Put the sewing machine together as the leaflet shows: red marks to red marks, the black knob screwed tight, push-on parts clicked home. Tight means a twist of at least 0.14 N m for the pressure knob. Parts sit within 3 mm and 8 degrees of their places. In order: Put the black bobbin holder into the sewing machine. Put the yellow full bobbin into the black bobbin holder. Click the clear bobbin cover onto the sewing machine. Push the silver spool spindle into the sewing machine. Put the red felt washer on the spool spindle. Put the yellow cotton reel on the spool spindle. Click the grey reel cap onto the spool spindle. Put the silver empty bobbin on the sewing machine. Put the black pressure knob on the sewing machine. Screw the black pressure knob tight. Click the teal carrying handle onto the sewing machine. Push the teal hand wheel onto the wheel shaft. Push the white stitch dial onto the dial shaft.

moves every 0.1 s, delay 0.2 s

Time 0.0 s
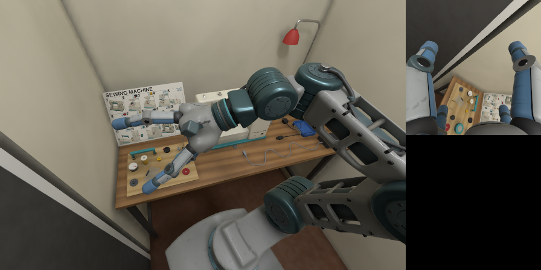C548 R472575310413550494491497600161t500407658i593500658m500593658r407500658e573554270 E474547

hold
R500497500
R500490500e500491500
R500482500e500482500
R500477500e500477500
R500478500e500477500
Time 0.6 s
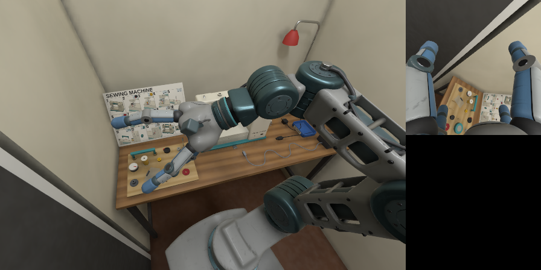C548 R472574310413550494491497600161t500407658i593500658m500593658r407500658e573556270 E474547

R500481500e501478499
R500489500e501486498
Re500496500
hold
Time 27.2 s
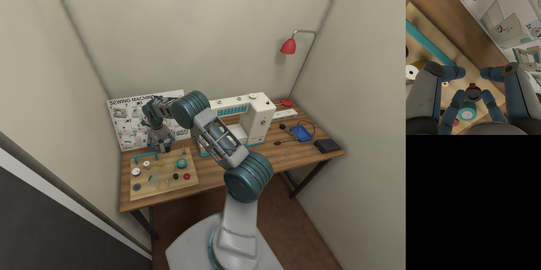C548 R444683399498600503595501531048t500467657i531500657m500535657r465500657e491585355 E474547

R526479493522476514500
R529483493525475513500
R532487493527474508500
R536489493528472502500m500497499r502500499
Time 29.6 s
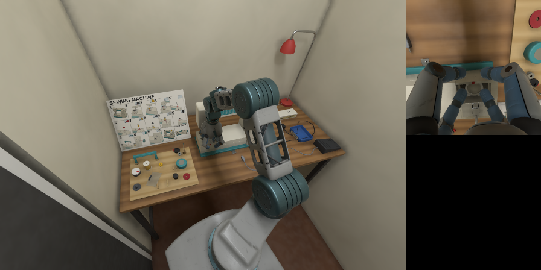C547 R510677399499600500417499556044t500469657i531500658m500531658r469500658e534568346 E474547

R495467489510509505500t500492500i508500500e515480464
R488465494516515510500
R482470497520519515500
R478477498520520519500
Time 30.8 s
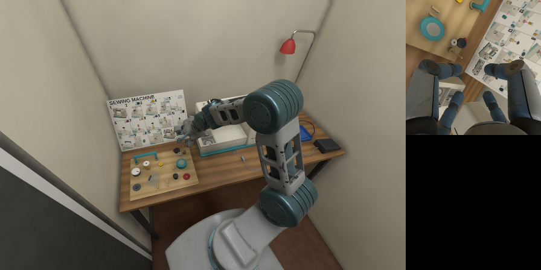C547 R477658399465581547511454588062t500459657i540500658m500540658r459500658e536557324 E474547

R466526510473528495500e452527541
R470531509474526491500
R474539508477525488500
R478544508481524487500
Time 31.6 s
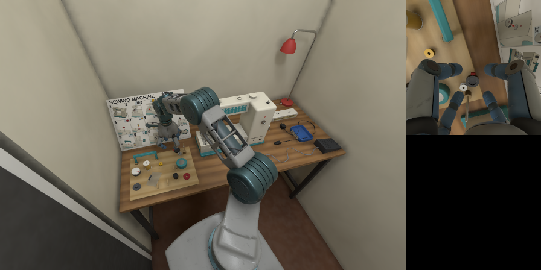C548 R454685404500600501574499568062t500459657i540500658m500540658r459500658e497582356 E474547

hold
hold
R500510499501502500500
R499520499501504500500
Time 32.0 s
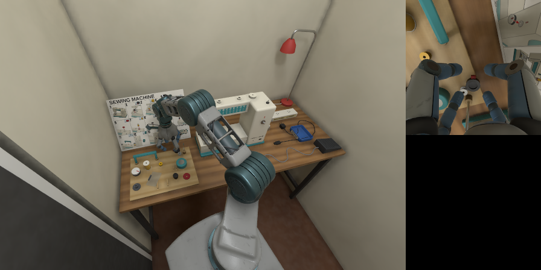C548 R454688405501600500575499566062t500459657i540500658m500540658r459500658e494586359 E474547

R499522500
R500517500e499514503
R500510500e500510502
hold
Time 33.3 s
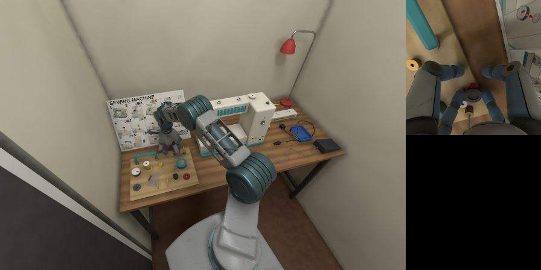C548 R454698405501600501577499564052t500465657i534500658m500536658r464500658e493592360 E474547

Ri498500499
hold
hold
hold
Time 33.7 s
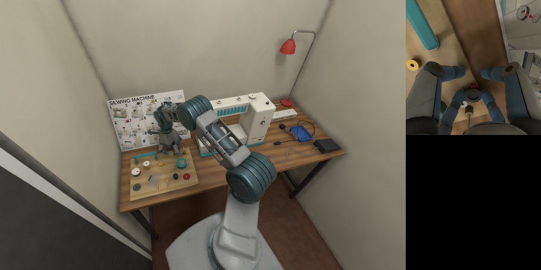C548 R454698405501600501577499564050t500466657i531500657m500535657r465500657e493592360 E474547

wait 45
R500494500
R501488501
R501485501
R500485501
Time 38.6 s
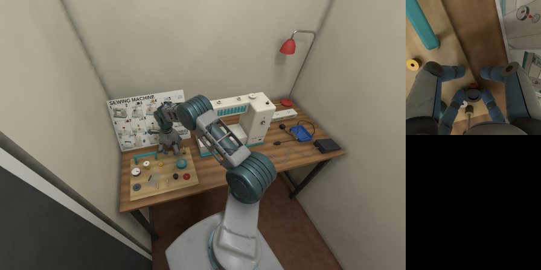C548 R454697405501600501577499564050t500466657i531500657m500535657r465500657e493591360 E474547

R500491500
hold
R500500500
hold
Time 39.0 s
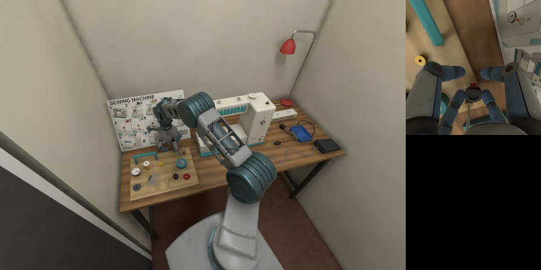C547 R454691405501600501577499564050t500466657i531500657m500535657r465500657e494588359 E474547

hold
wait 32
R502485500501497502500
R504469499503493504500
R510453497508487507500
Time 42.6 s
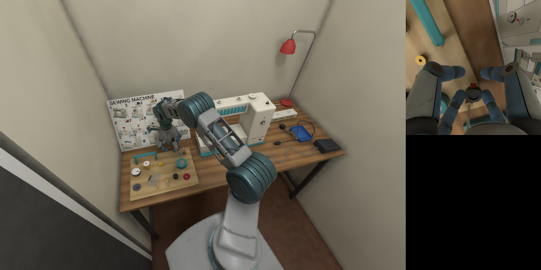C548 R454691405501600501577499564050t500466657i531500657m500535657r465500657e494588359 E474547

R515447494513480510500
R521447492518475512500
R525453491522474511500
R529461490525473508500
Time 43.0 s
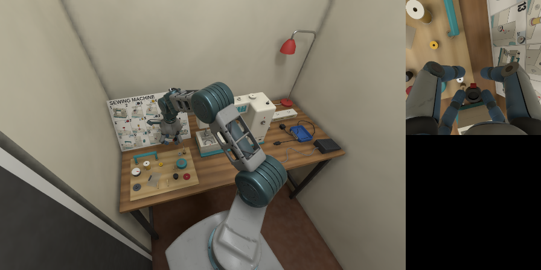C548 R458671404487598515560496580050t500466657i531500657m500535657r465500657e506574350 E474547

R533466488526472505500
R540471486526470498500e548480455
R547476485526468491500e545485456
R552485484523466483500
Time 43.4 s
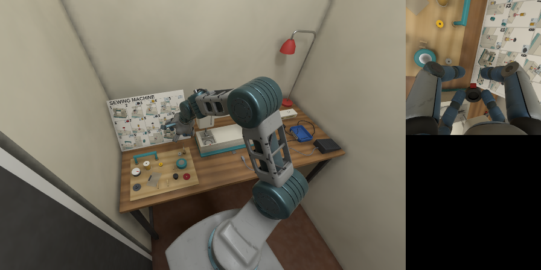C548 R471655400466585539526468591050t500466657i531500657m500535657r465500657e529560331 E474547

R554495484518466476500
R550508487508468472500
R543516491499472471500
R535521496490475473500
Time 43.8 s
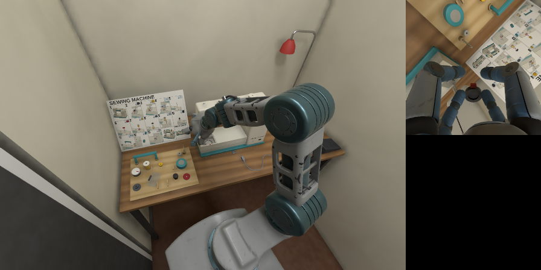C547 R492649393467581548470442576050t500466657i531500657m500535657r465500657e545554315 E474547

R527524500483477476500
R522529505479479479500
R517534509479480482500
R510536514482484487500
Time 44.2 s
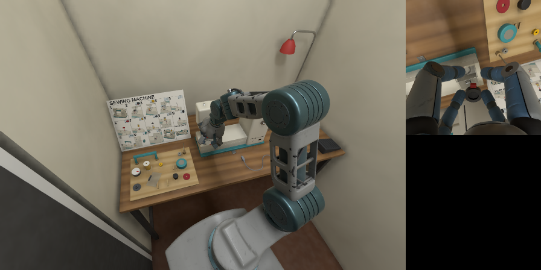C547 R508660391487597521424477561050t500466657i531500657m500535657r465500657e544556325 E474547

R504534518488489491500
R499528518494494495500
R496520516
R497511510
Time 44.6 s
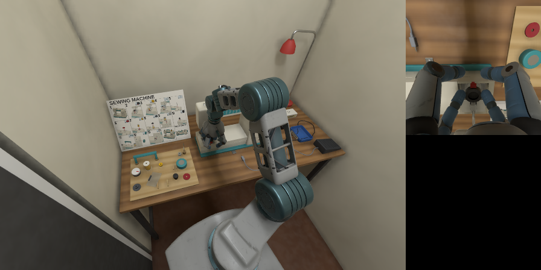C548 R511673396499600501413498549050t500466657i531500657m500535657r465500657e537564340 E474547

hold
hold
hold
hold
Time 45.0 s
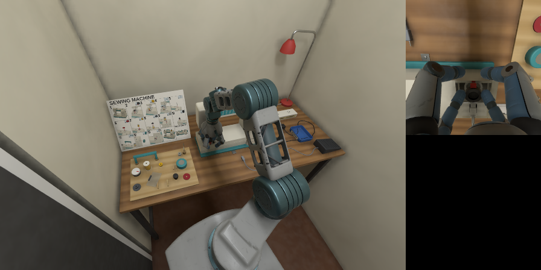C548 R510677400500600500413499548050t500466657i531500657m500535657r465500657e534569347 E474547

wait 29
R499503504
R498506508
R498509507
R498509503
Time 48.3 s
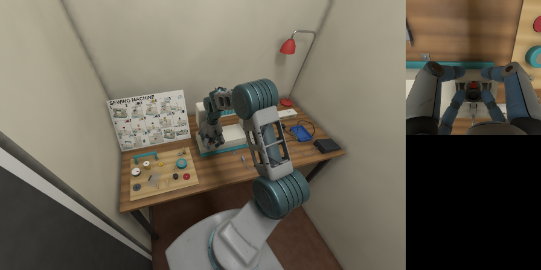C547 R510678400500600501413499549050t500466657i531500657m500535657r465500657e534569347 E474547

R500511499
R500511499500501500500
R500507499
hold
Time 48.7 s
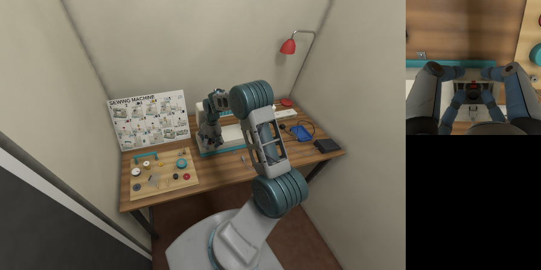C547 R510682402500600501413499549050t500466657i531500657m500535657r465500657e532571350 E474547

hold
hold
hold
hold
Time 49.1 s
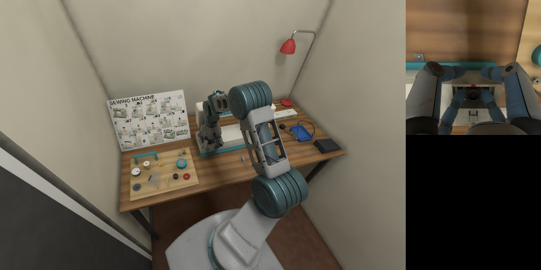C548 R510684402500600501413499549050t500466657i531500657m500535657r465500657e532572350 E474547

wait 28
R500502501
R500503501
hold
R500501500
Ri501500500m500497499r502500499
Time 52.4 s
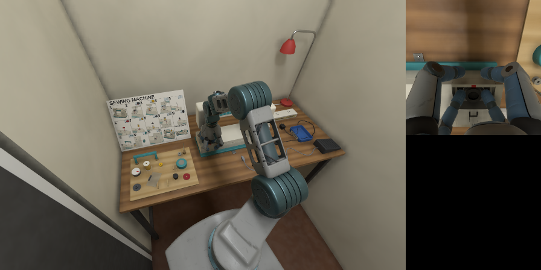C548 R510684402500600501413499549050t500466657i531500657m500535657r465500657e532573351 E474547

R500500500t500498500i504500501m500500499r499500500
Rt500497500i505500501m500501500
Rm500501500r498500500
Rm500501500
Rr498500501
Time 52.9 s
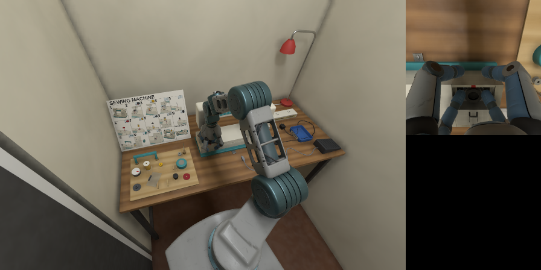C548 R510684402500600501413499549053t500464657i535500658m500535657r465500657e532573351 E474547

Rm500502501
Re502503498
R500499500
Rt500499500i502500500m500504501r496500501
Rm500504500
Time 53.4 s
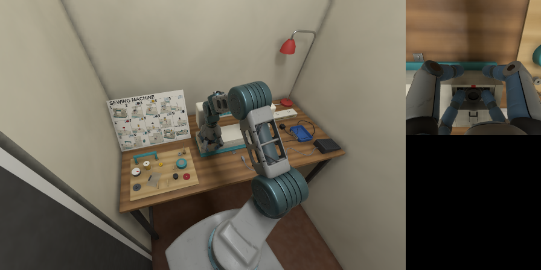C548 R510684402500600501413499549054t500463657i536500658m500536657r465500657e532573350 E474547

R500499500t500499500r495500500
hold
R500499500
R500498500
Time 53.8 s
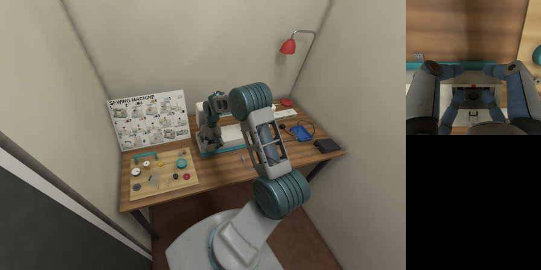C548 R510684402500600501413499549056t500462657i537500658m500537657r464500658e532573350 E474547

Rm500504501r495500501
R500498500
hold
hold
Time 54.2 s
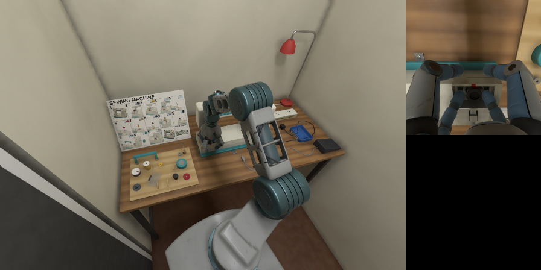C548 R510683402500600500413500549056t500462657i538500658m500537657r463500657e533573350 E474547

hold
Rt500499500i501500500m500505501r494500501
R500498499t500498500i502500500m500507501r493500501
Rr492500501
Rm500508501
Rr491500502
Rm500509501
Rr490500502
Rm500510501
Rt500501500i499500500m500509501
R500498499
R501497499t500499500i501500500m500511501r489500501
Rt500499500i501500500
Rm500512502r488500502
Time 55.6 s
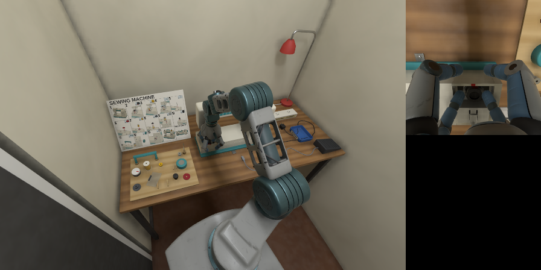C548 R510683401500600500413500549057t500461658i539500658m500537657r462500657e533573349 E474547

Rm500511502r489500502
hold
hold
R501496498
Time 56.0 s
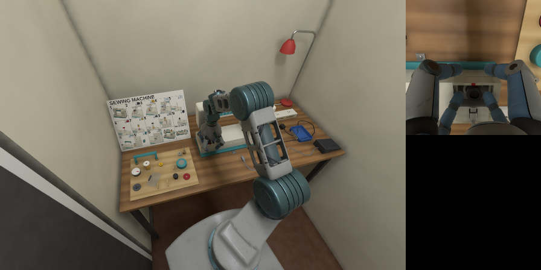C547 R510682401499600501413499549062t500460658i540500658m500541657r459500657e533572349 E474547

R501491497
R501492497m500506502
Rm500496500r502500500
Rm500492499r507500499
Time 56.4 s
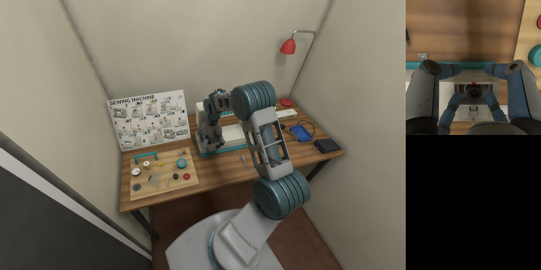C547 R510679401499600501413499549070t500460658i540500658m500549659r452500659e534570348 E474547

Rr508500499
R500499499t500505500i494500500m500493499r508500499
R501490495501500501500m500494500r507500499
R502482492503500501500t500505500i494500500m500494500r507500500
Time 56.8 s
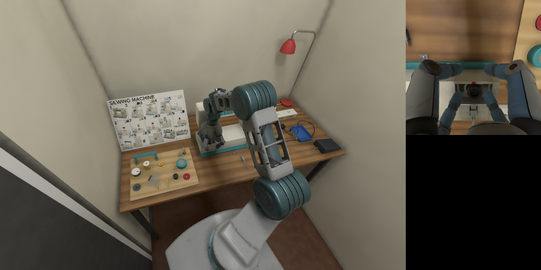C548 R510679400500600501413499549062t500460658i540500658m500542658r458500658e534570347 E474547

R502484494512500503500t500505500i494500500m500495500r506500500
R501493500520500506500t500505500i494500500m500494500r505500500
R499498504526500507500t500505500i494500500m500494500r506500500
R499499507528500508500t500505500i494500500m500494500r506500500
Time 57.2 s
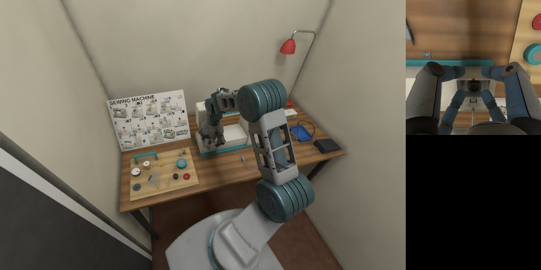C548 R511674399496599512413491549048t500467658i532500658m500535658r466500658e536565341 E474547

R498499508528500508500t500505500i494500500m500494500r506500500
R498499508527500507500t500505500i494500500m500494500r506500500
R498500506522499506500t500505500i494500500m500494500r506500500e498508490
R499500504516499504500t500505500i494500500m500494500r506500500
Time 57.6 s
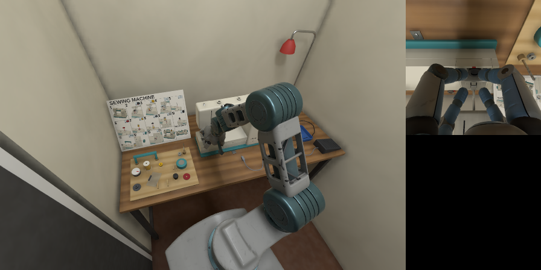C547 R510673403486586549416463540035t500474658i525500658m500527658r473500658e540562330 E474547

R500500502509500502500t500505500i494500500m500494500r506500500
Rt500505500i494500500m500494500r506500500
R500501501t500505500i494500500m500494500r506500500
Rt500505500i494500500m500494500r506500500
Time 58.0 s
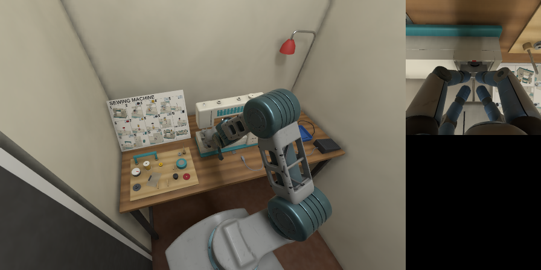C548 R509673404482574565418452531021t500480658i518500658m500520658r480500658e539564327 E474547

Rt500505500i494500500m500494500r506500500
Rt500506500i494500500m500494500r506500500
Rt500506500i494500500m500494500r506500500
Rt500506499i495500499m500493499r506500499
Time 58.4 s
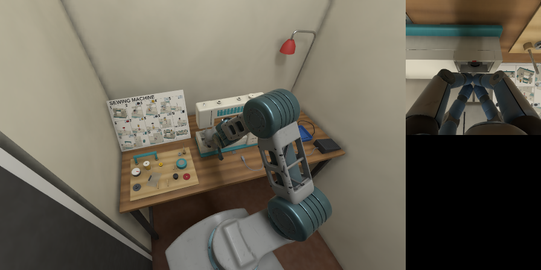C548 R509673405482574565418452531007t500487658i511500659m500513658r488500658e539565327 E474547

Rt500503498i495500497m500496498r504500498
Rt500506497i490500495m500491496r508500496
Rr508500496
hold
Rm500492496
Ri491500496
hold
R499503502i492500496
R498509507t500505497m500493496
R497514510
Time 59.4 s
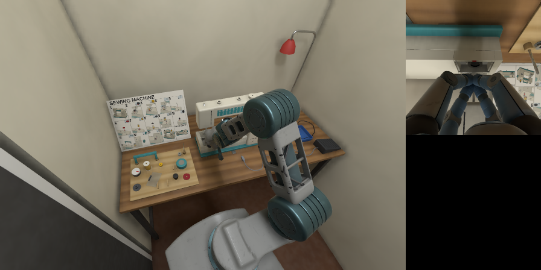C548 R509673405482574565418453531004t500489659i510500659m500512659r489500658e539565327 E474547

R497514510
R498513508
R498511506m500493496
R499509503t500504497
